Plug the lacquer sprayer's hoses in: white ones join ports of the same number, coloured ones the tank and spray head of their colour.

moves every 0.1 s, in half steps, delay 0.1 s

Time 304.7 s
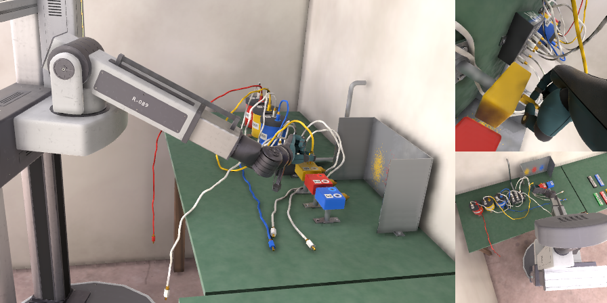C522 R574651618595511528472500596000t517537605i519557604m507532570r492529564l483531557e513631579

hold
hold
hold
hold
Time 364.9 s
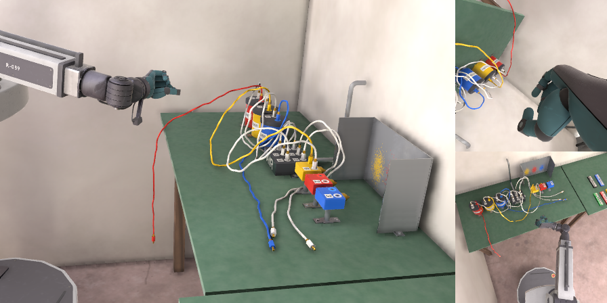C522 R465608631592504538462509592008t517528604i518567605m507536587r491532578l481533570e407596594

B491502500
hold
hold
hold
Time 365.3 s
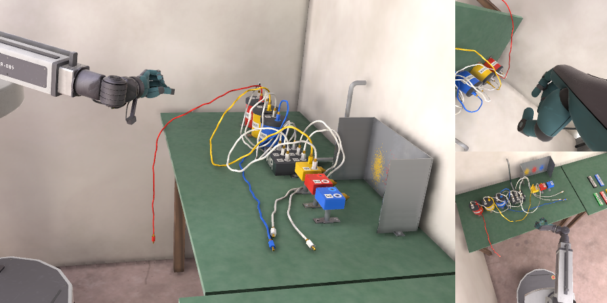C522 R464608632592504538462509592008t517528604i518567605m507536587r491532578l481533570e405596595

hold
hold
hold
R493518523501496503500
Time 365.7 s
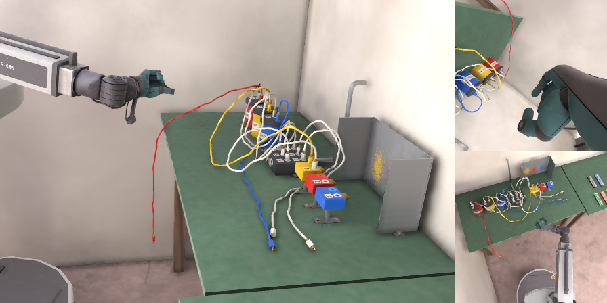C522 R463608632592504538462509592008t517528604i518567605m507536587r491532578l481533570e404596595

R486538551503494504500
R481554573504492506500
R480566584504490506500
R478572592504488506500
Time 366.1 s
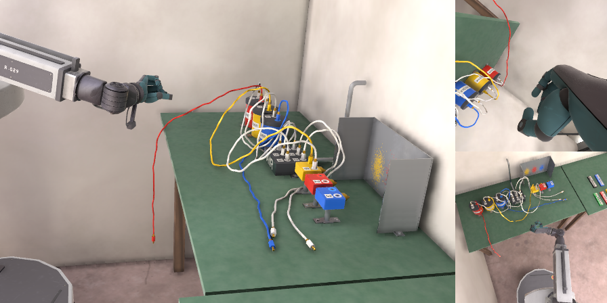C522 R459621649590506544456505589008t517528604i518567605m507536587r491532578l481533570e403605605

R475572595504488506500
R468568594501488507500
R464566594501488507500
R462566593502486505500
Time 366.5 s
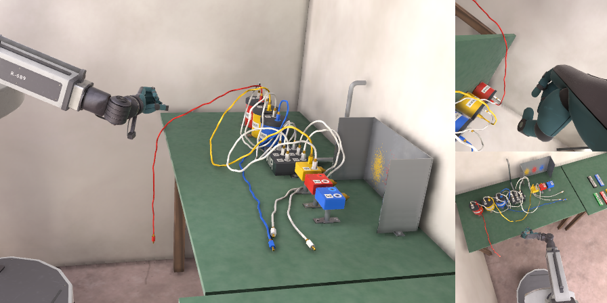C522 R451636670585509551448501586008t517528604i518567605m507536587r491532578l481533570e401616620

R459564594500486504500
R455562594497486505500
R451558592498486504500
R447558592498486504500
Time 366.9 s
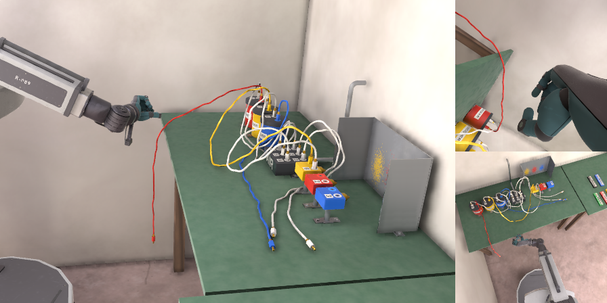C522 R442648689580511558441501581008t517528604i518567605m507536587r491532578l481533570e397626635

R444554593498484504500
R443552590498484504500
R444552588496484503500
R453548579496484503500
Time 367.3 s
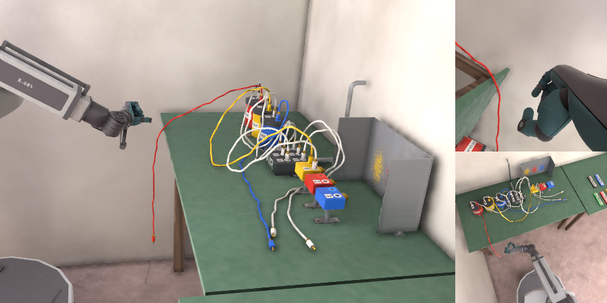C522 R428661711573514567432501573008t517528604i518567605m507536587r491532578l481533570e392635649

R464544571497484501500
R474538556499488502500
R483530543499490502500
R491516522
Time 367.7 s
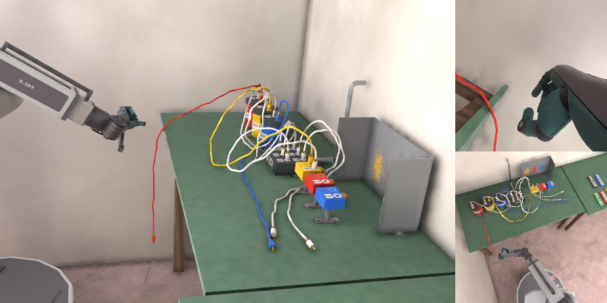C522 R423668722568515572427501568008t517528604i518567605m507536587r491532578l481533570e391642659

hold
hold
hold
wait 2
R501504498
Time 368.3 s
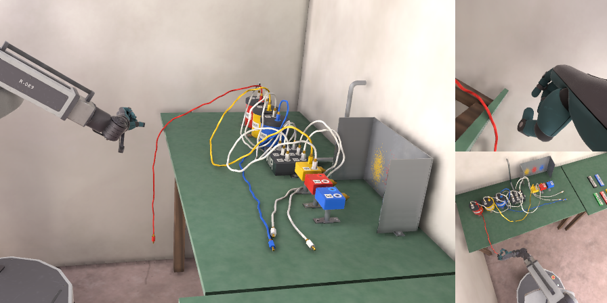C522 R422668723567516573426501567008t517528604i518567605m507536587r491532578l481533570e391642660

R501510498e500510500
R503516499e502516501
R503522499e502522501
R501528498e500528500
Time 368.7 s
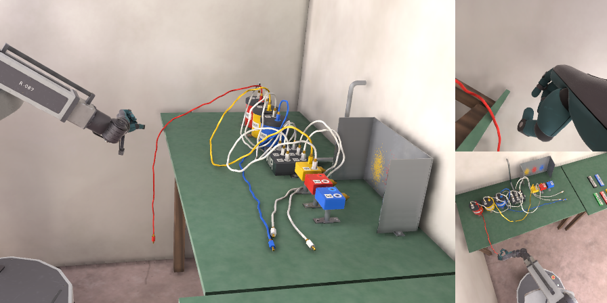C522 R422672723567516573426501567008t517528604i518567605m507536587r491532578l481533570e391646660

R502534496e501534498
R502538496e500538500
R501540498e500540500
R501540498e499540502
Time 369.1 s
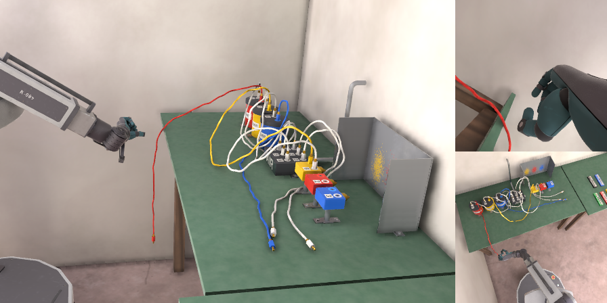C522 R422680723567516573426501567008t517528604i518567605m507536587r491532578l481533570e391654660

R503538499e502538501
R503536499e502536501
R501532498e500532500
R501528498e500530500
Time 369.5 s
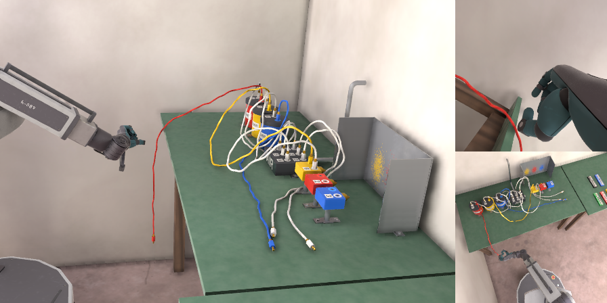C522 R422689723567516573426501567008t517528604i518567605m507536587r491532578l481533570e391662660

R501534498e500534500
R501538498e500538500
R501534498e500536500
R501536498e500538500
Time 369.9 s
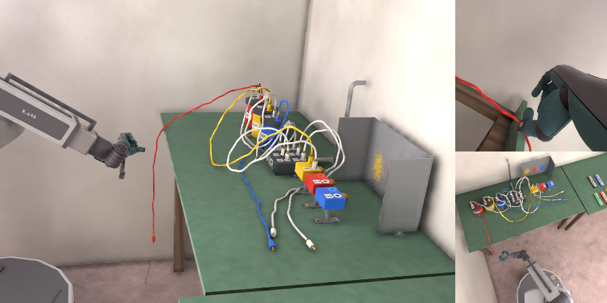C522 R422696723567516573426501567008t517528604i518567605m507536587r491532578l481533570e391670660

R501542498e500542500
R501540498e500540500
R501534498e502534501
R503538499e500540500
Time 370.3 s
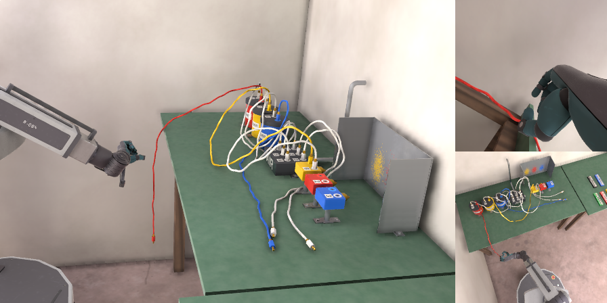C522 R422705723567516573426501567008t517528604i518567605m507536587r491532578l481533570e391678660

R503540499e502542501
R501542498e500542500
R501542498e500542500
R501540498e500540500
